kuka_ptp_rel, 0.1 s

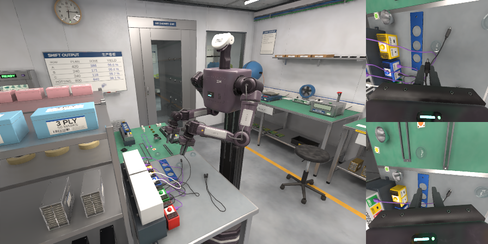R joints -32 -5 4 128 5 -76 84, 351 -251 152, 32 -2 -95, -94 9 -32, 25. L joints 19 10 -57 99 -61 -78 14, 362 -71 138, 30 -13 -94, -91 26 -33, 12. Torso joints 921. Base. Camera 997 784 790, -56 -74 -36, -79 61 -2

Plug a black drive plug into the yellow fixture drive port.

R: PTP_REL {A1 -0.58, A2 3.85, A3 -4.23, A4 0.12, A5 3.55, A6 -0.02, A7 6.02}
L: PTP_REL {A1 2.00, A2 3.44, A3 -1.12, A4 1.51, A5 3.45, A6 1.66, A7 1.04}
L: GRIP(0.2)
